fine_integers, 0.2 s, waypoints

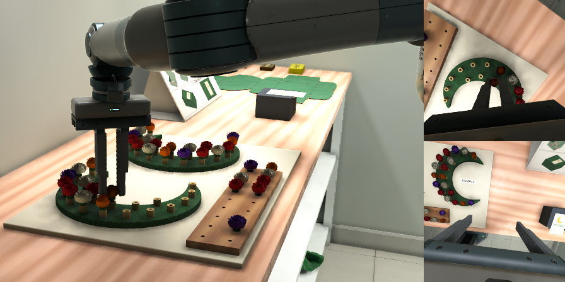R 516 -300 1103, 0 0 -100, 0 -100 0, 128. L 636 291 922, 0 0 -100, 78 63 0, 21. Base. Camera 178 1230 1317, 27 -92 -28, -96 -29 4
51595,-30025,110290,31406,-12,-27,12800,63552,29065,92192,13507,28351,-67,2120,0,0,0

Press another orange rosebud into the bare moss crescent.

51579,-30021,110303,31406,-13,-11,12800,63552,29065,91792,13498,28317,-41,0,-53,3,1
